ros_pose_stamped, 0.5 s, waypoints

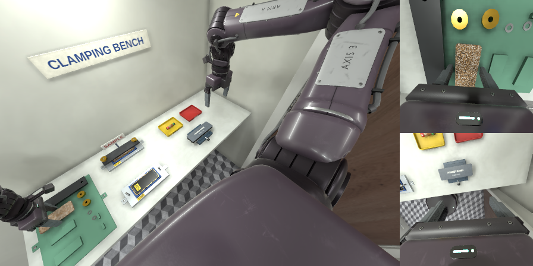R 440 -455 278, 0 0 -100, 0 -100 0, 110. L 566 337 22, 0 0 -100, -100 -7 0, 65. Base. Camera 113 -52 661, 46 -42 -78, -67 -74 0
right_pose: {position: {x: 0.4401, y: -0.4546, z: 0.2781}, orientation: {x: -1.000, y: 0.000, z: 0.001, w: 0.001}}
right_gripper: {position: 0.1100}
left_pose: {position: {x: 0.5660, y: 0.3366, z: 0.0217}, orientation: {x: -0.730, y: 0.683, z: 0.001, w: 0.000}}
left_gripper: {position: 0.0647}
base: {forward: 0.0000, left: 0.0000, turn_left: 0.000}

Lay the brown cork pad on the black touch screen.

right_pose: {position: {x: 0.4400, y: -0.4547, z: 0.2781}, orientation: {x: -1.000, y: 0.000, z: 0.001, w: 0.000}}
left_pose: {position: {x: 0.5659, y: 0.3367, z: 0.0218}, orientation: {x: -0.730, y: 0.683, z: 0.001, w: 0.001}}
left_gripper: {position: 0.0497}
base: {forward: 0.0000, left: 0.0002, turn_left: 0.000}
